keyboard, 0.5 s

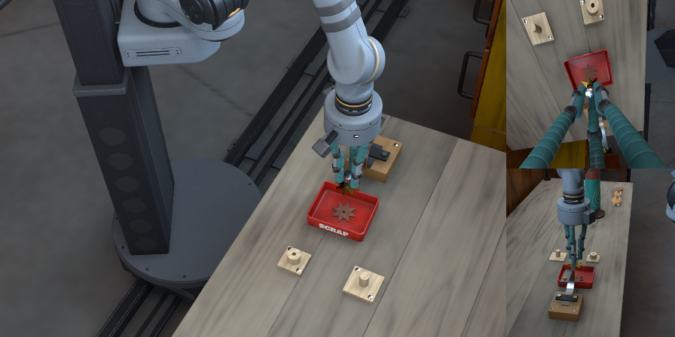R 114 1103 902, 0 100 0, -100 0 -3, 20. Base. Camera 1212, -5 76 64, 100 6 0

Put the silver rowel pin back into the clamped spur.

> f5 x10
